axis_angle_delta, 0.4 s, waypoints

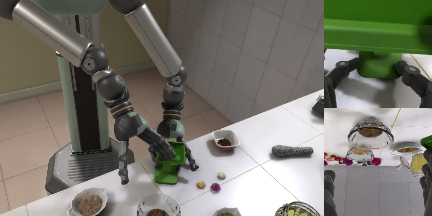R 747 194 140, 67 34 -66, -49 87 -5, 126, tips 0 -75 145, 23 73 147, 0 74 147, -23 74 147. L 650 282 21, 72 -18 -67, -26 -97 -2, 50, tips 0 36 144, 23 -79 145, 0 -32 146, -23 -93 138. Camera 1257 88 718, -78 20 -60, 20 98 7

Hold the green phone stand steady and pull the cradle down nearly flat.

right position: 0.2 0.0 -0.2; rotation: 0.98 0.19 -0.05 0.4; thumb: 0.0 0.0 0.0; index: 0.0 -0.2 0.1
left position: 0.1 0.0 -0.1; rotation: -0.79 0.56 -0.24 0.2; gripper: 3.5; thumb: 0.0 -1.5 -0.3; index: 0.0 0.0 0.0; middle: 0.0 2.9 -0.9; ring: 0.0 0.4 0.3
